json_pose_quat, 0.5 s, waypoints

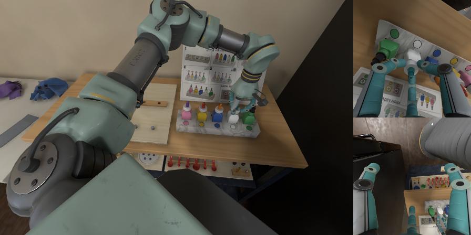R 334 -255 1122, 0 0 -100, 0 100 0, 142, tips 0 -82 147, 71 41 147, -71 41 147. L 565 140 974, 0 0 -100, -100 2 0, 29, tips 0 20 146, 21 -11 146, -20 -12 146. Base. Head 41 49. Camera 84 50 1403, 50 43 -75, 65 -76 0
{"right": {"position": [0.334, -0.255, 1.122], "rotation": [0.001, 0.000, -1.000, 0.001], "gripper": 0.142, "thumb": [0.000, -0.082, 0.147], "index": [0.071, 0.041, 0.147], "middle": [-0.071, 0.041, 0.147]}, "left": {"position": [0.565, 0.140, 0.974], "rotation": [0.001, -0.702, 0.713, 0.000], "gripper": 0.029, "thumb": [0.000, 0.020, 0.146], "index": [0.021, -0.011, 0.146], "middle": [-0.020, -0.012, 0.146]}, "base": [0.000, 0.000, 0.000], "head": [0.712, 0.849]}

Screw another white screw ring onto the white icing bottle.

{"right": {"position": [0.335, -0.255, 1.122], "rotation": [0.001, 0.000, -1.000, 0.002]}, "left": {"position": [0.568, 0.140, 0.972], "rotation": [0.001, -0.919, 0.395, 0.002], "gripper": 0.034, "thumb": [0.000, 0.023, 0.146], "index": [0.023, -0.013, 0.146], "middle": [-0.022, -0.013, 0.146]}, "head": [0.710, 0.849]}
